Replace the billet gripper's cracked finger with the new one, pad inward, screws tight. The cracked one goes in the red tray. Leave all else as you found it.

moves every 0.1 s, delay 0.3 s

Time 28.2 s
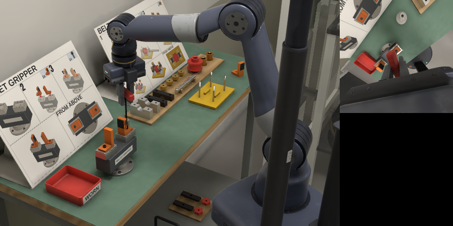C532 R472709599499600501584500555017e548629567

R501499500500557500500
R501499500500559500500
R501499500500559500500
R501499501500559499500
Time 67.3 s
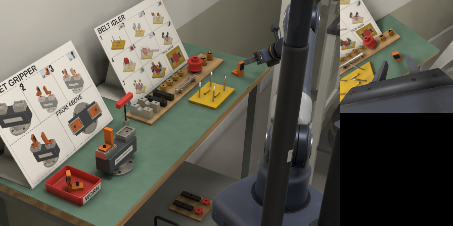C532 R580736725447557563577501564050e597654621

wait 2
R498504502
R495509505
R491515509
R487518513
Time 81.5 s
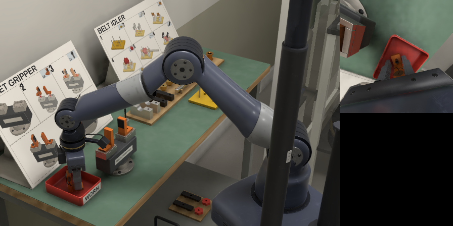C532 R439753560500600500525500403032e512653556

hold
hold
hold
hold
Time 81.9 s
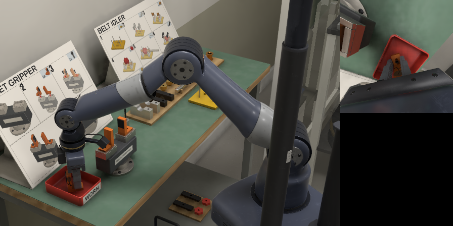C532 R439753560500600500525500403014e512653556

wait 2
R502492500
R501484500500499501500
R501474500500496502500
R500464500500492503500
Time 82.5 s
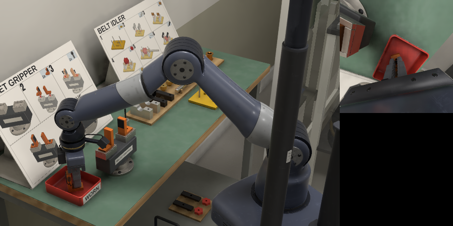C532 R439753560500600500525500403009e513653556

R499453500501486505500
R499444501502482507500
R501440502502479508500
R504442505503478507500
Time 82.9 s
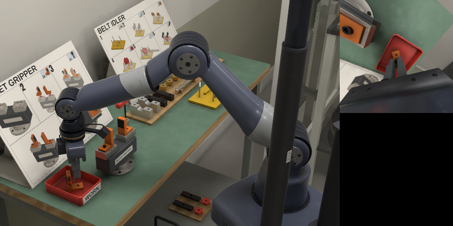C532 R438743560497600500531501405009e517648556

R513450517503478504500
R525462529503480501500
R534479538503484497500
R539491543502487494500
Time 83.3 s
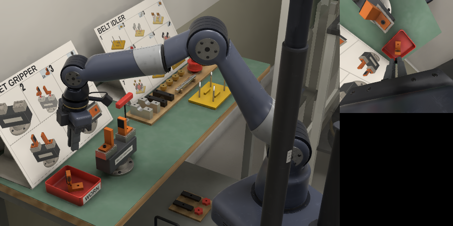C532 R439715562486599501561510421009e531636556

R541498545501489493500
R541500545501491494500
R541503545500492494500
R538508541499492494500
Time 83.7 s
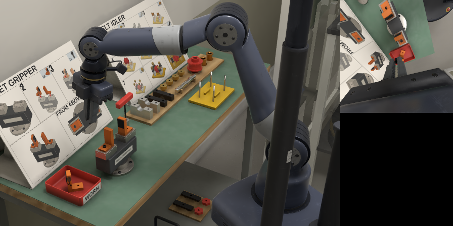C532 R454707579490600501578508438009e541631562

R528522529499494496500
R515534514
R506532506501499499500
R502520502
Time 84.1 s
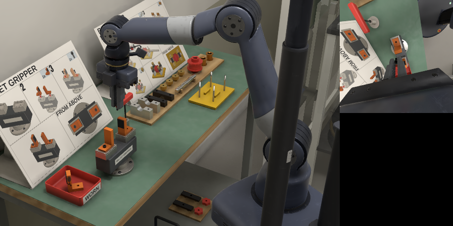C532 R469709596498600500585502447009e546629566

R501509500
hold
hold
hold
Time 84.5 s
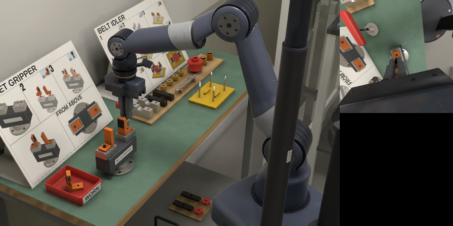C532 R472722600500600500586500449009e544631569

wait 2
R502503500
R503507500
R503509500
R503509500
R502507500
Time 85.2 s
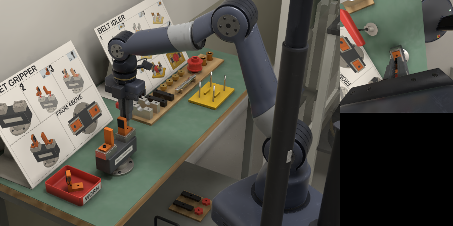C532 R472723600500600500586500449009e543631569

R501505499
R500503499
R499503498
R499503499
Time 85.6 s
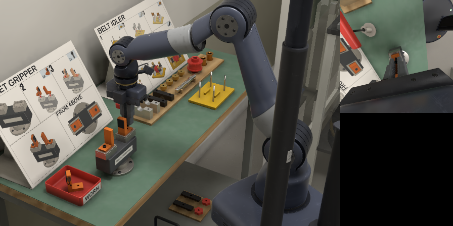C532 R473727600500600500586500449009e542631569

R500503499
R502503500
R502503500
R502501501
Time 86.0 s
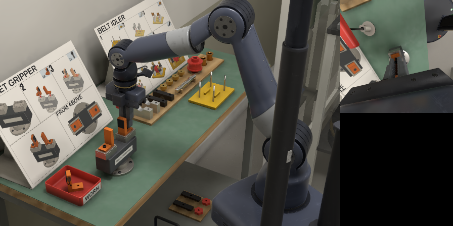C532 R472728599500600500586500449009e541632569

hold
R501499500500501500500
hold
hold
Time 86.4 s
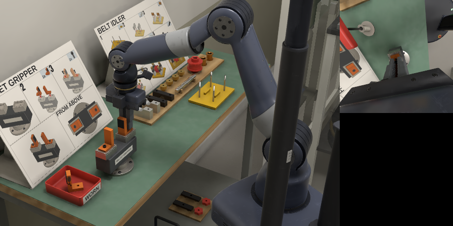C532 R472730599500600500586500449009e541632570

R502502500
R502504501
hold
hold
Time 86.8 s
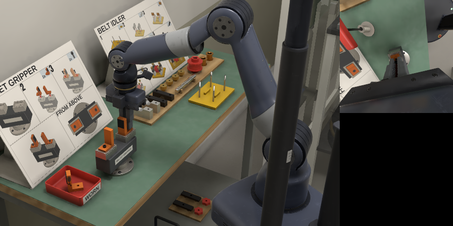C532 R472730599500600500586500449009e541632570

hold
R503500500500500500515
hold
hold
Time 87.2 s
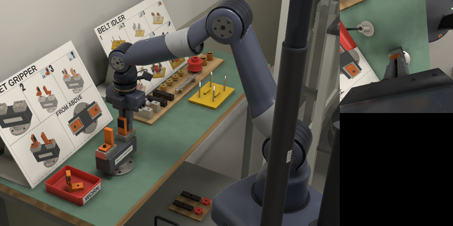C532 R472731599500600500586500449009e541633570

hold
hold
hold
R501493500
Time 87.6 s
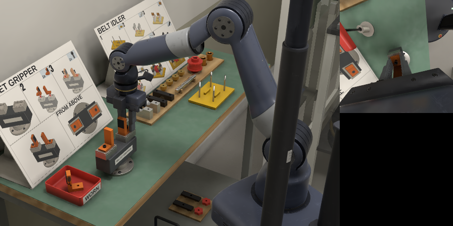C532 R472731599500600500586500449024e541632570

R501485500
R501473500
R501463502500500500522
R502459513
R502465526500500499500
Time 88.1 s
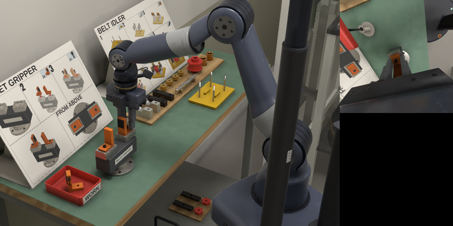C532 R472728599500600500586500449024e542632569

R503483541
R503499550
R503506550
R503506543
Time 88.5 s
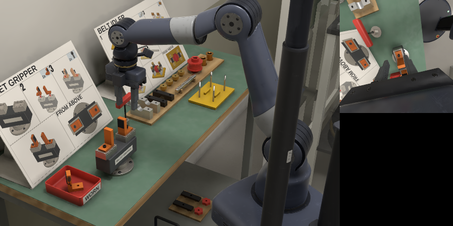C532 R473712605500600500586500449046e545630570

R503504531500500501500
R502502518
R502501508
hold
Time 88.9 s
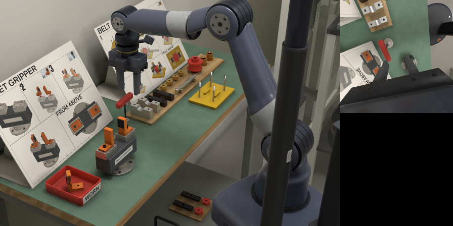C532 R473713625501600499586499449046e541635580

R501499500
hold
hold
hold
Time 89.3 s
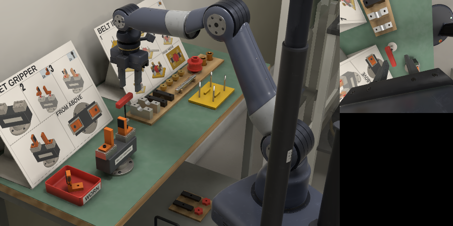C532 R473714630500600499586500449046e540637583

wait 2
R497504501502499499500
R493511502503499499500
R490521503503499499500
R490528504504499498500
R494531502
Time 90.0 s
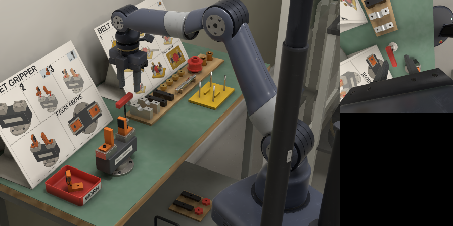C532 R472716631501600502586500449046e538638583

R499530501
R502525501
R502518501
R502509500
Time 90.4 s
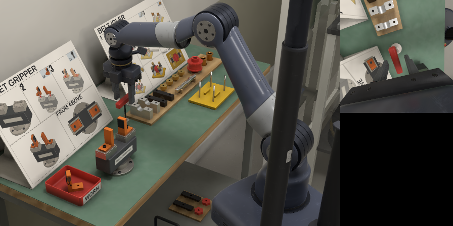C532 R468728632503600505587500450046e534642584

hold
hold
R502499500500499500460
R501499500500499500460
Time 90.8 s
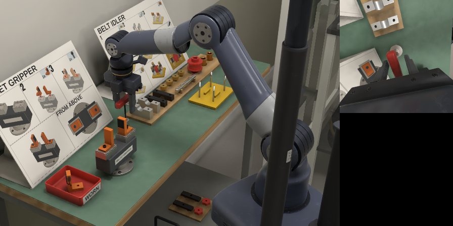C532 R469735632503600505587500450046e532644586

R501499500500500500460
R501499500500500501464
hold
R502499499500500500500
hold
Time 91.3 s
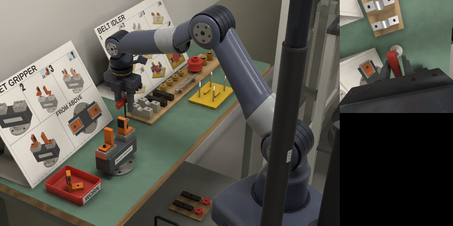C532 R468735632503600505587500451023e532644586

hold
R501492499
R501482499
R501466499500498500500
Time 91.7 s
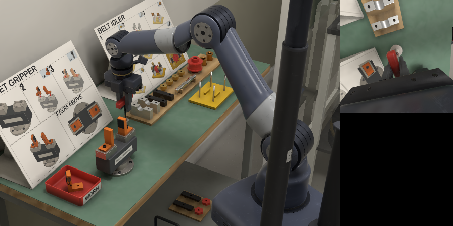C532 R468735632502600505587501451018e532644586

R500454499501494501500
R500444499502481503500
R500441497503467505500
R502447484503456504500
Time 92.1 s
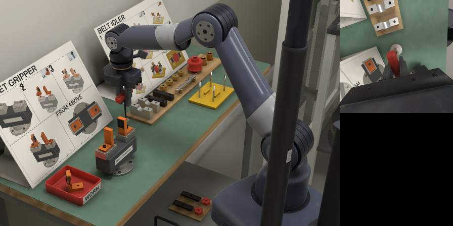C532 R468724632502600505588501453017e535640583

R504459467502449500500
R506476452499448496500
R508489443497450494500
R508497445496455494500
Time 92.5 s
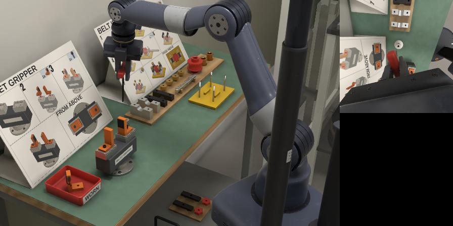C532 R469701627493599508600506505017e544632576

R507501455497463496500
R505507473498478497500
R503511488498491499500
R501509497499497500500
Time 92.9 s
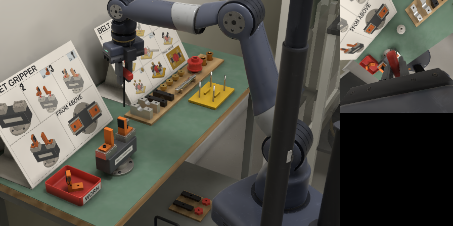C532 R471697604498600502573500569017e549628567

hold
R501499500500500500500
hold
hold
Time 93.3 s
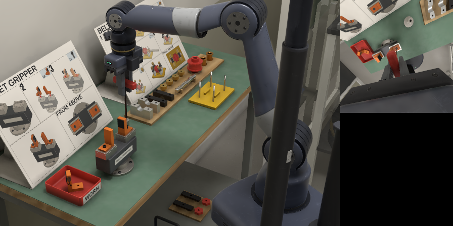C532 R472701599500600500562500579017e549628566

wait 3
R502504500
R502508500
R502511501501501500500
R502511501
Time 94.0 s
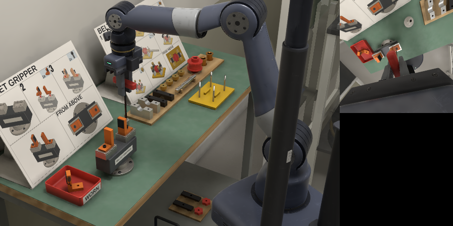C532 R472701599500600500562500579017e548628566

R501509500501500501500
R501507500
R501505500
R502504500500504500500
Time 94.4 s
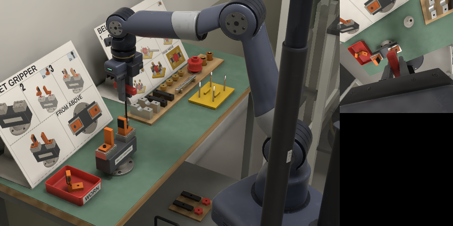C532 R472706600500600501562499578017e548628567

R502503501500525500500
R501502501500547500500
R501503501500558499500
R501503500500560499500
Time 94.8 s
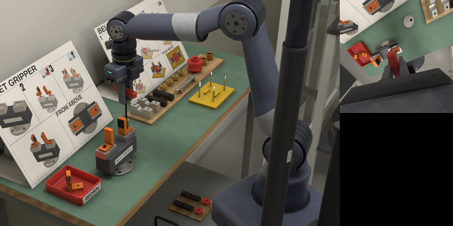C532 R472707599499600501567500574017e548629567

R502503500500559500500
R502502500500560500500
R501502500500560499500
R501503500500560499500
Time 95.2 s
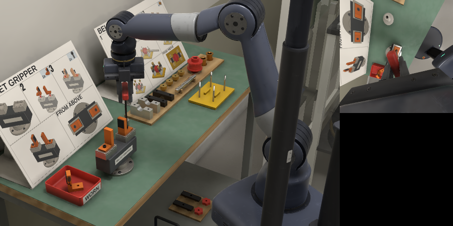C532 R472708599500600501599500488017e547629567

R501503500500560499500
R502502500500561500500
R502500500500560500500
R502500500500560500500
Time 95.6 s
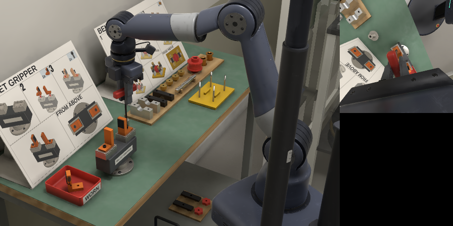C532 R472708599501600501562500422017e547629567

R501500500499559499500
R501500500499559499500
R501500500500559500500
R501500500500559500500
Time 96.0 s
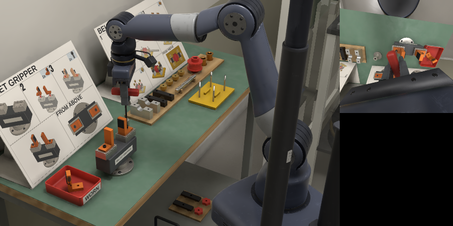C532 R472708599501600499467500406017e547629567

R501500500500559500500
R501500500500559500500
R501500500500559500500
R501500500500559500500
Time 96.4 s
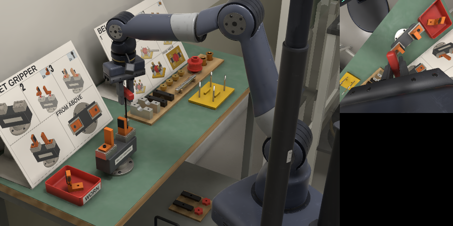C532 R472708599500600499406500467017e547629567

R501500500500560500500
R501500500500560500500
R501500500500559500500
R501500500501554500500
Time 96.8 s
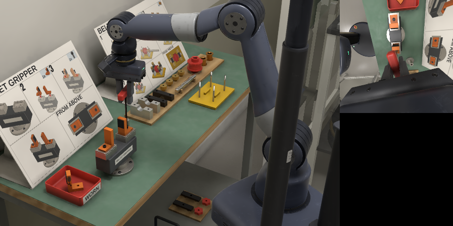C532 R472708599499600499409500542017e547629567

R501500500501535500500
R501500501500512500500
hold
hold
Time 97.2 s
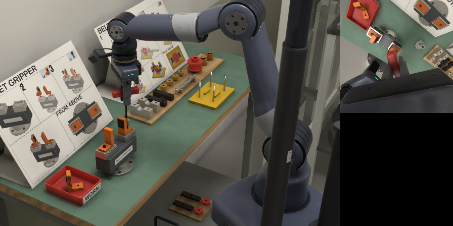C532 R472708599499600500471499596017e548629567

R501496500
R501493500500496500500
R501493500500476501500
R502497500500454501500
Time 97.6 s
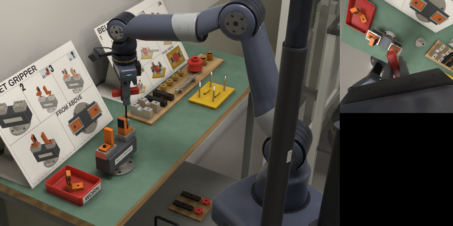C532 R472708599499600500473500596017e547629567

R502499500500443500500
R501499500500441500500
R501499500500441500500
R501499500500441501500
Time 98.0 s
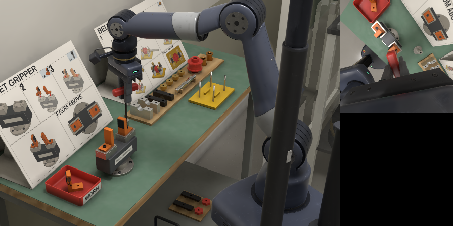C532 R472707599499600499432500574017e548628567

R501499500499440501500
R502499500500441500500
R502500500500441500500
R502500500500441500500
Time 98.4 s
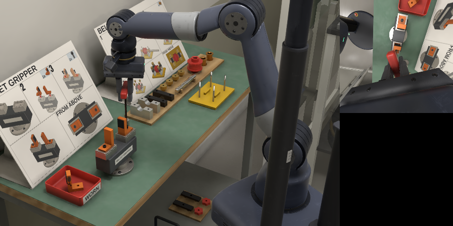C532 R472706599500600499401499483017e547629567

R501500501500441500500
R501499500500441500500
R501499500500440500500
R502499500500440501500
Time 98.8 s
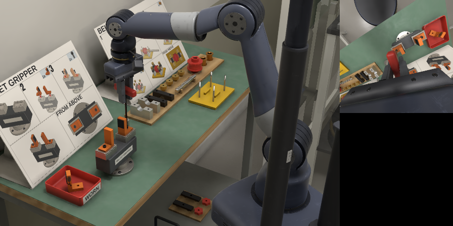C532 R472707599501600499451500413017e547629567

R502500500500440501500
R502500500500441500500
R501499500500441500500
R501499500500441500500
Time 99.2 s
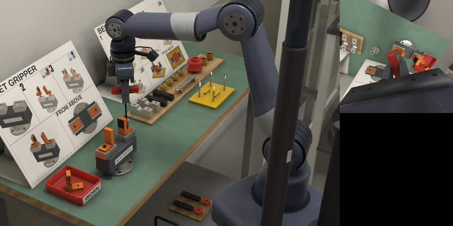C532 R472707599501600500526500404017e547629567

R501499500500441500500
R501499500500441501500
R501499501500441501500
R501499501500441500500
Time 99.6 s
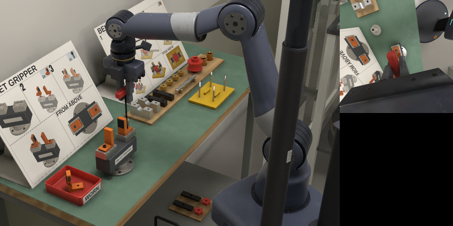C532 R472707599501600501592499460017e547629567

R501500500500441500500
R501500500500444501500
R502502500500466501500
R502505500500492500500
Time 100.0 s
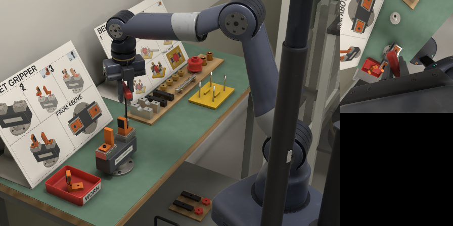C532 R472707600500600501589499546017e547629567

R501504500500522500500
R501501500500546500500
R501500500500557500500
R501500500500559499500
